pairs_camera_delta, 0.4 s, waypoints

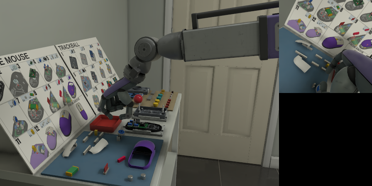R -68 81 765, 8 98 18, -94 2 33, 5, tips 18 29 105, 18 65 105, 7 34 78, -8 29 72, -18 31 64. Base. Camera 371, 1 -96 -29

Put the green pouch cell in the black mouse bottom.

position x=-78 y=+52 z=-129 rotation rx=+5.3 ry=+4.2 rz=+5.0 thumb thumb_x=-1 thumb_y=+1 thumb_z=-1 index index_x=+0 index_y=-1 index_z=+0 middle middle_x=+0 middle_y=+2 middle_z=+7 ring ring_x=+0 ring_y=+2 ring_z=+5 little little_x=+0 little_y=+1 little_z=+7 | base forward=+0 left=+0 turn_left=+0.0
